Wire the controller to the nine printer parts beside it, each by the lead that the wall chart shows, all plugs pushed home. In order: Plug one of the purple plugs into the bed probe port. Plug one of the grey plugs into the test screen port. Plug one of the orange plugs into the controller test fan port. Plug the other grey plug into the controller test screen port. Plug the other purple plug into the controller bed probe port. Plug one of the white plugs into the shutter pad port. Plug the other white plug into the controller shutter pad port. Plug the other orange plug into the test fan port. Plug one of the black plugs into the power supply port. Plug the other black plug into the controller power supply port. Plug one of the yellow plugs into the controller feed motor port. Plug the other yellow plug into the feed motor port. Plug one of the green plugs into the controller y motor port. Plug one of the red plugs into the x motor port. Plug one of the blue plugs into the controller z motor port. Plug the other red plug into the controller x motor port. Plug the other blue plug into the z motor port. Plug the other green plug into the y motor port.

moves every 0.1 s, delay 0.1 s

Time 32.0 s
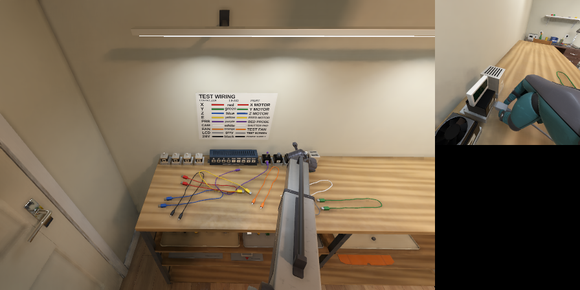C540 R625699445503587550600500495000t516536622i516563622m507533572r492529565l483531557e587652396

R500500504
R499500504t501510496l500500501
Rt502512496i501490498m500500499r500500498
Rt503513495i502488497
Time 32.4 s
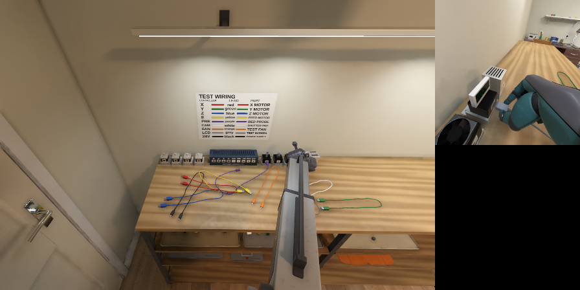C540 R625699447503587550600500495000t515536622i516563622m507533572r492529565l483531557e587652397

Rt503514495i502485496l501500500
Rt504515494i503483496m500500499r500500498
Rt504517493i503482495
hold
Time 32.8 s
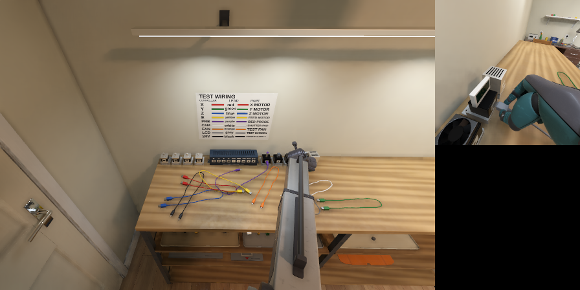C540 R625699447503587550600500495000t515537622i516563622m507533571r492529565l483531557e587652398

hold
R500501498
R500501494
R500500495t502515494i502485496
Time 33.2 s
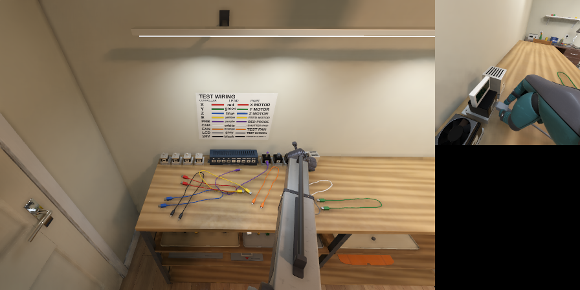C540 R625699446503587550600500495000t516537622i516562622m507533570r492529564l483531557e587652397

R499500498t502510497i501491498l501500500
R499500500t501508497i500493498
Rl501500501
Ri501492498m500500501
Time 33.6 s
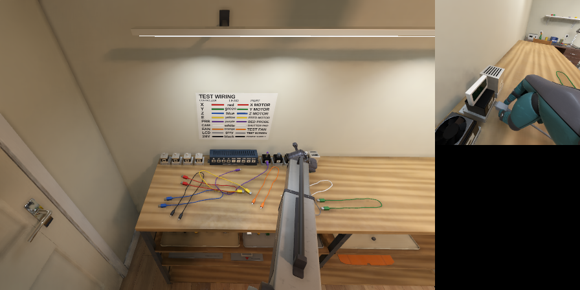C540 R625700445503587550600500495000t516536622i516563622m507533570r492529564l483531557e587652395

hold
hold
R500499501501494500500
R501499502502488500500
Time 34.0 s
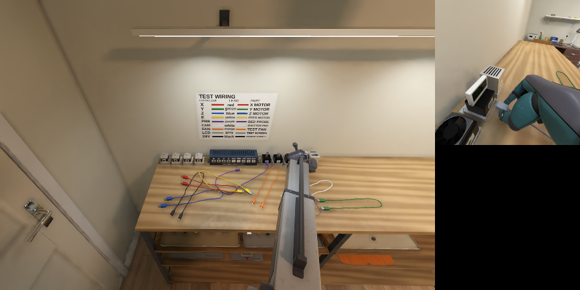C540 R625700445503587550600500495000t516536622i516563622m507533571r492529564l483531557e587652395

R500499502502491500500i501491498
R500499502t501510496i502489497
R500500503500499500500t500508497i501492498
R500500504
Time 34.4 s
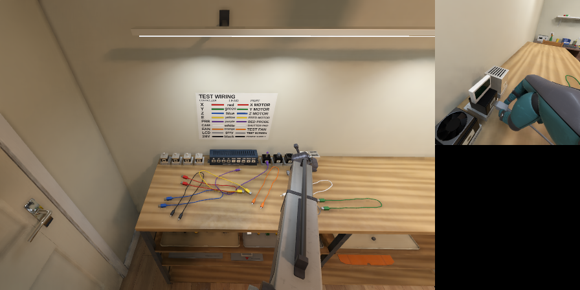C540 R625699445497585552600500507000t516536622i516563622m507533571r492529564l483531557e590652392

R499500504
R499500503
hold
R500500502t502509497i501491498
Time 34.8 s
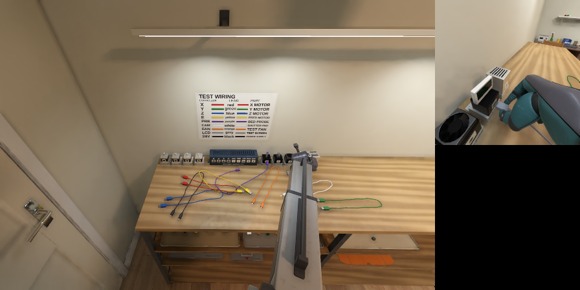C540 R625699447496586552600500507000t515536622i516563622m507533571r492529564l483531557e590652393

Rt502510497i501489498
Rt503512496i502487497m500500499l500500501
R499500501t502514495i502485496
Rt503516494i503483496
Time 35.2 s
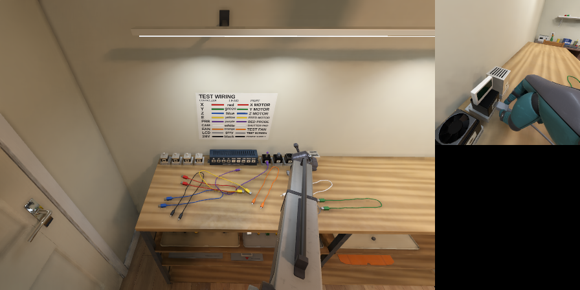C540 R625699447496586552600500507000t515537622i516563622m507533571r492529564l483531557e590652394

Rt503518493i503482495l501500500
hold
hold
R499500503
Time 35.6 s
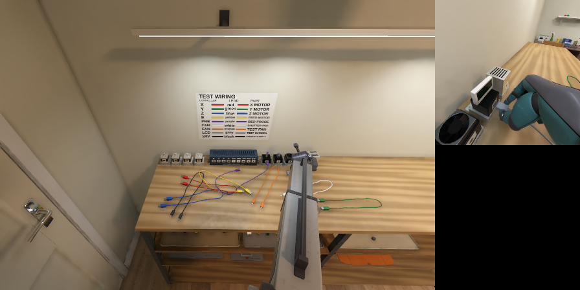C540 R625699447496586552600500507000t516537622i516562622m507533570r492529564l483531557e590652394

hold
R499500503
hold
hold
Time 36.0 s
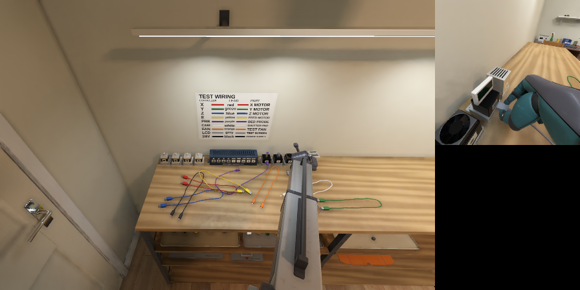C540 R625699447497586552600500507000t515537622i516562622m507533570r492529564l483531556e590652394

hold
hold
R499501497
R499501492
R499501492t502515494i502485496
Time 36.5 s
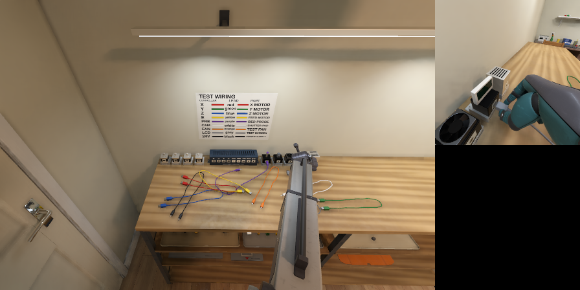C540 R625699446496586552600500507000t516537622i516562622m507533570r492529564l483531556e590652393

R500500497t501510497i501491498
Rt501508497i501493498
Rl501500501
Rm500500501
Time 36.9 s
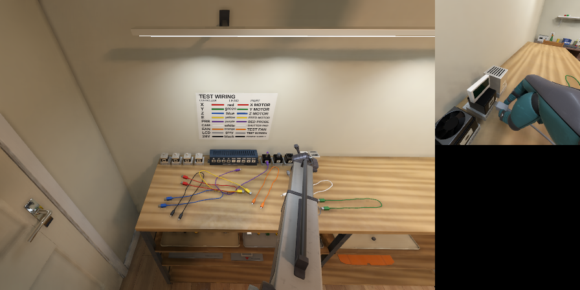C540 R625699444496586552600500507000t516536622i516563622m507533570r492529564l483531556e590652391

hold
hold
R498500501504500500500
R498500502508500499500
R499500502506500499500
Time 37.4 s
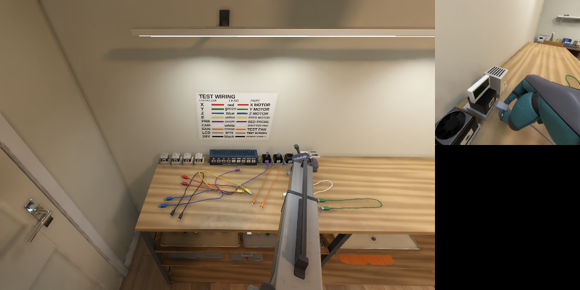C540 R625699445496584554600500507000t516537622i516563622m507533571r492529564l483531557e590653391

hold
R500500502
R499500504
R499500504
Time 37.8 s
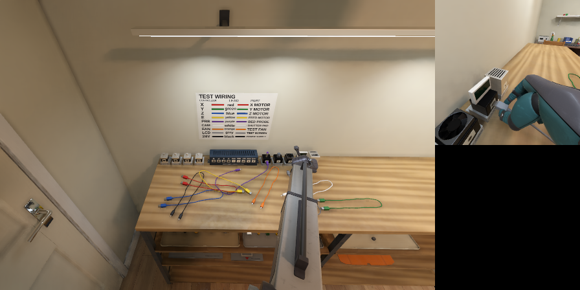C540 R625699445497581558600498507000t516537622i516563622m507533571r492529564l483531557e590654389

R500500503
R500500503i501490498
Rt502510496i502489498m500500499
Rt502512495i502487497
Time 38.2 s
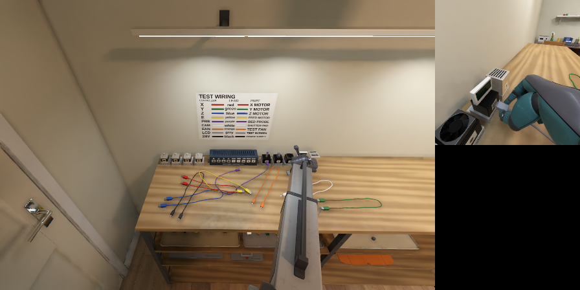C540 R625699446497581558600498507000t515536622i516563622m507533571r492529564l483531557e590654391

Rt502515494i502485496
Rt503516494i503484496
Rt503518493i503482495
hold
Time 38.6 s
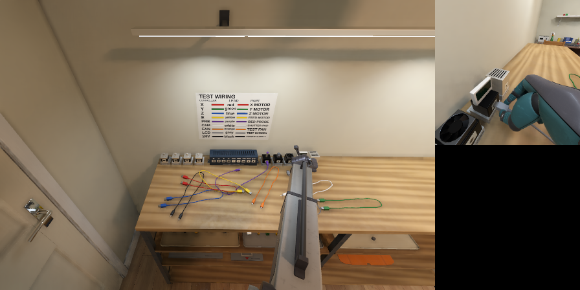C540 R625699446497581558600498507000t515537622i516562622m507533571r492529564l483531557e590654391

hold
R499501498
R499501494
R499500495t503516494i502486496
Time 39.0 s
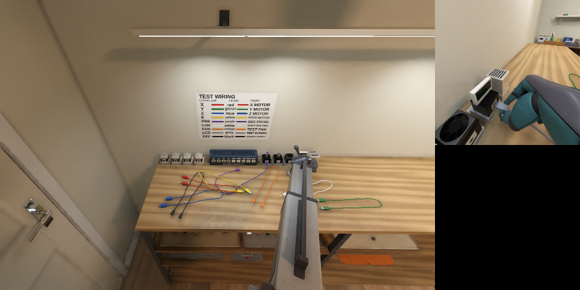C540 R625699446497581558600498507000t516536622i516562622m507533570r492529564l483531557e590654390

R499500498t502510496i501492498m500499499
Rt502508497i501493498
Rt501508497m500500501
hold
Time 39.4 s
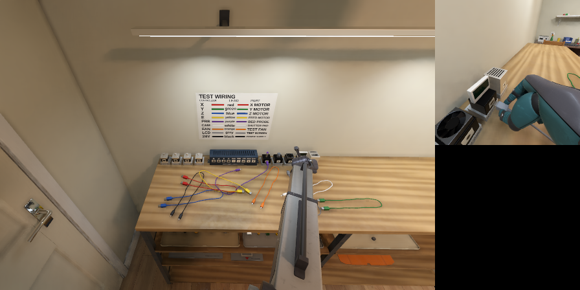C540 R625699444497581558600498507000t516537622i516563622m507532570r492529564l483531557e589654388

hold
hold
R499498497
R499497493
R500495490
